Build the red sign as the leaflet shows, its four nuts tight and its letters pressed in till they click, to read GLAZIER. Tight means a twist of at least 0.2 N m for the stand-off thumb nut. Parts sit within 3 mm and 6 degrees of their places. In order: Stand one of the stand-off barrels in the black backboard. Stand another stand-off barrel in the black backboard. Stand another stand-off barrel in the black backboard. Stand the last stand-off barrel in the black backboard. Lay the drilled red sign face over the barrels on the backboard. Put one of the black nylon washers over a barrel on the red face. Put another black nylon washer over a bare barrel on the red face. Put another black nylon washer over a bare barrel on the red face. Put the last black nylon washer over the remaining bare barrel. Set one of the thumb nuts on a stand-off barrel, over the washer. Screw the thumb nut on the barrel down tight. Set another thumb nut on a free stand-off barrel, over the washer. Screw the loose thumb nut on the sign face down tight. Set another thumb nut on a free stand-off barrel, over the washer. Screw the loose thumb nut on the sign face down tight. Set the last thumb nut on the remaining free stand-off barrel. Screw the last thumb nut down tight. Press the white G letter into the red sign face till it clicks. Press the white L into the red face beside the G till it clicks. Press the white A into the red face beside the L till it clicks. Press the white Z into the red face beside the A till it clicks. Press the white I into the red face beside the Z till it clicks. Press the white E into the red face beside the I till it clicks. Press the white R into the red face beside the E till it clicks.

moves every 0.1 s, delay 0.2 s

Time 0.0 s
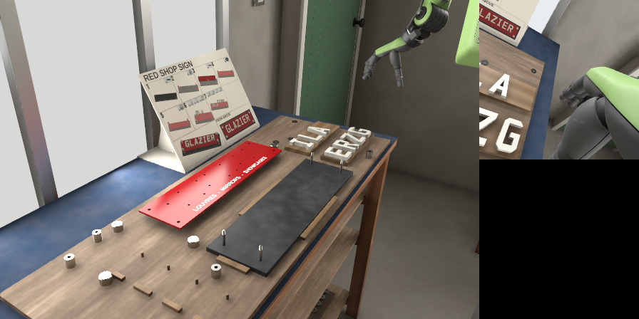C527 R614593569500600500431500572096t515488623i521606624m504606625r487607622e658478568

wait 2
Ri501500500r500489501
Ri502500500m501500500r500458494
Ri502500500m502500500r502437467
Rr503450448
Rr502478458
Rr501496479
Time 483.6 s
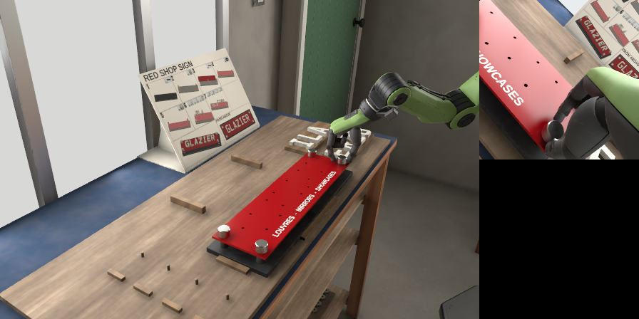C527 R571629505500600500403500525016t511525625i518566626m506545569r490542562e657604532

Rt501510500i500491499
Rt508512499i494488497
Rt510512498i493487496
Rt511506499i494490497
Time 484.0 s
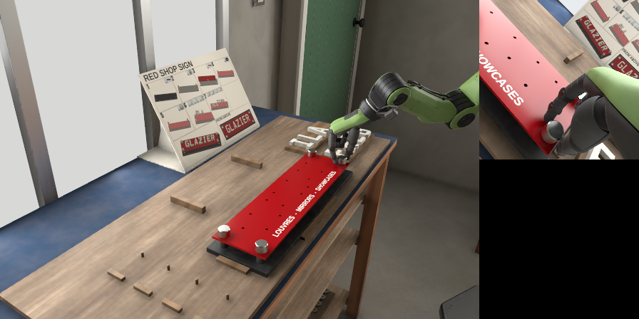C527 R571629505500600500403501525002t501535625i529557626m506545569r490542562e657604532

Ri495491497
Rt511506499i495491496
Rt511508498i495490496
Rt511508498i494490496
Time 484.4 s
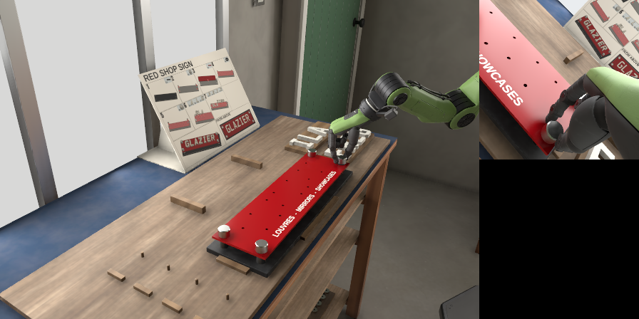C527 R571629505500600500403500525003t504534625i526558627m506545569r490542562e657604532

Rt511509497i494490496
Rt511510497i495489496
Rt511512497i497489496
hold
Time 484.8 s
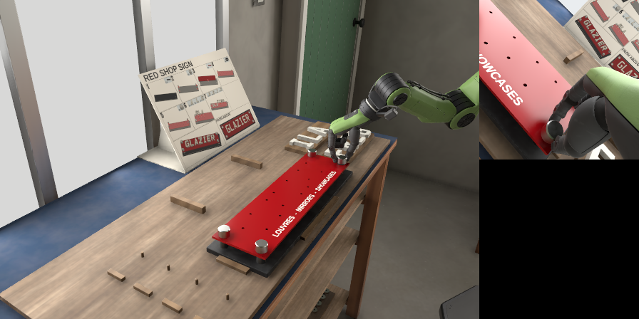C527 R571629505500600500403500525007t508531625i520560626m506545569r490542562e657604532

Rt504498500i498503500
Rt503495500i499506500
Rt502495500i500506500
Rt497498500i505504500
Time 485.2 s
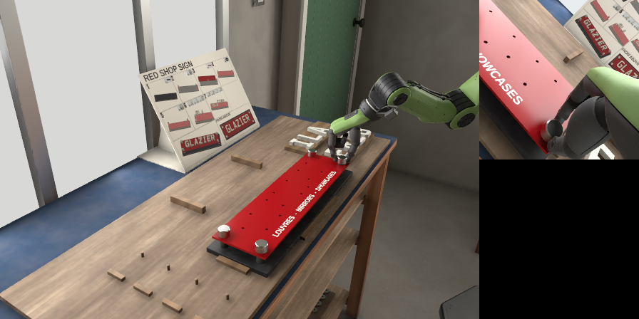C527 R571629505501600500403501525010t512528625i516561626m506545569r490542562e657604532

Rt490502500i510499500
Rt487506500i513495500
Rt490508500i510492500
Rt497509499i503492499
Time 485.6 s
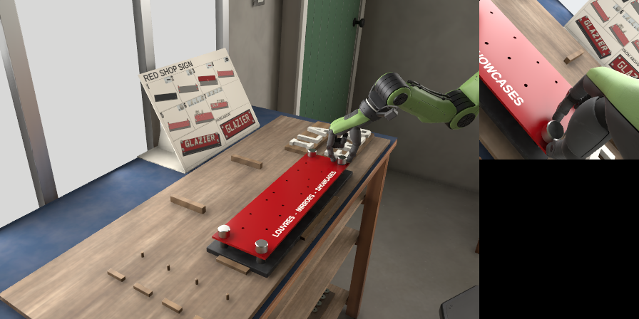C527 R571629505500600500403501525014t507526625i523565626m506545569r490542562e657604532

Rt506511499i496489498
Rt510512498i493487496
Rt511507500i494490497
Ri494490497
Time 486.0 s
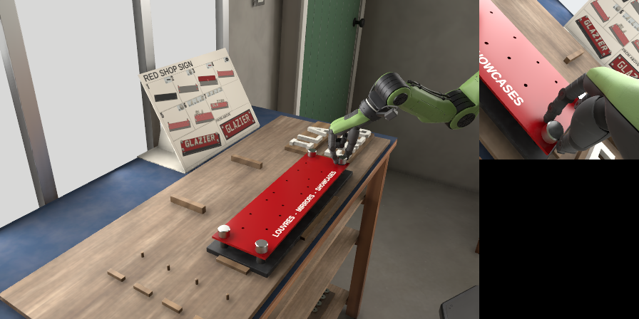C527 R571629505500600500403501525000t502536625i529557626m506545569r490542562e657604532

Rt511506499i494491496
Rt511507498i494490496
Rt511508497i494490495
Rt511509497i494490496
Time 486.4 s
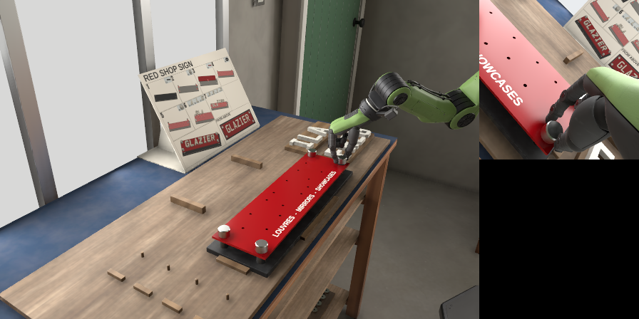C527 R571629505500600500403500525003t505534625i526558626m506545569r490542562e657604532

Rt511510497
Rt511511497i497489496
Ri498489497
Rt505499500i497502500
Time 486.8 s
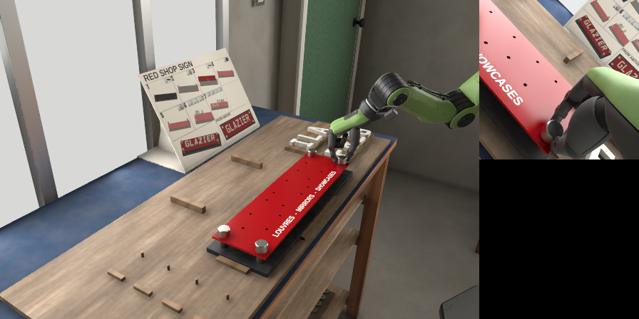C527 R571629505500600500403500525007t509531625i519560626m506545569r490542562e657604532

Rt503496500i498505500
Rt503495500i499506500
Rt499497500i503504500
Rt492500500i508501500
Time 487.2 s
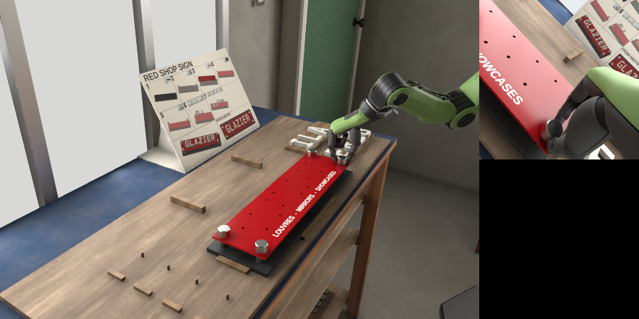C527 R571629505501600500403501525011t512528625i516562626m506545569r490542562e657604532

Rt487505500i512496500
Rt488508500i512494500
Rt494508500i506493500
Rt503510499i499490498
